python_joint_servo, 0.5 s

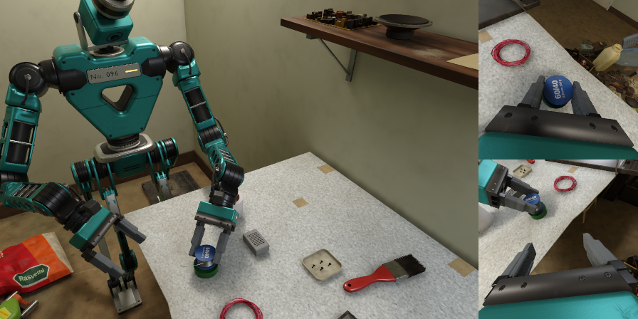R joints 28 27 -23 98 -127 65 -21, 561 -128 76, 53 56 -64, 72 -69 0, 94. L joints 38 5 -20 71 -135 62 -36, 631 33 50, 49 -61 -62, -77 -63 0, 52. Torso joints 139. Camera 1145 -181 694, -72 43 -55, 51 86 1
right.servo_j([0.487, 0.465, -0.401, 1.706, -2.211, 1.133, -0.359])
right.gripper.move(0.094)
left.servo_j([0.664, 0.081, -0.351, 1.234, -2.353, 1.085, -0.629])
left.gripper.move(0.052)
torso.move(0.139)

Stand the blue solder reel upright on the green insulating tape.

left.servo_j([0.659, 0.081, -0.353, 1.222, -2.349, 1.070, -0.641])
left.gripper.move(0.078)
